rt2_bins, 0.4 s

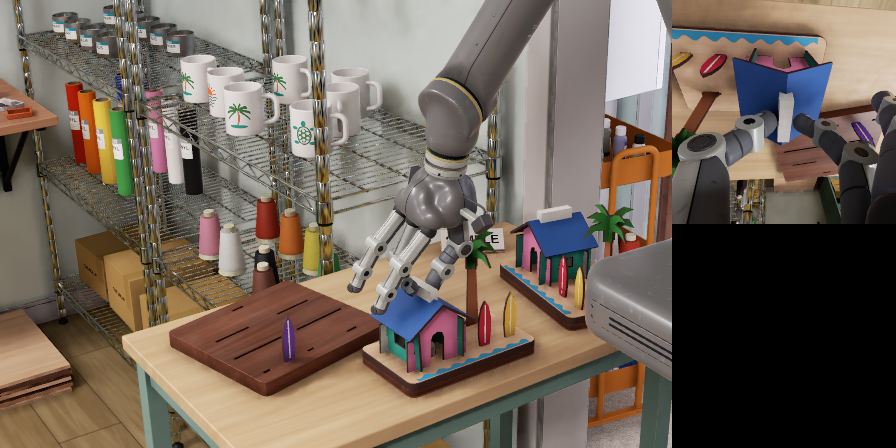R 437 217 145, 17 10 -98, -8 99 8, 16, tips 0 -20 176, 30 97 175, 0 20 178, -30 97 175. Camera -804 1005 837, 82 -43 -38, -48 -88 -4

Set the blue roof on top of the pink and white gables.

0 129 124 164 128 129 111 180 128 121 128 128 142 118 128 135 128 128 142 118
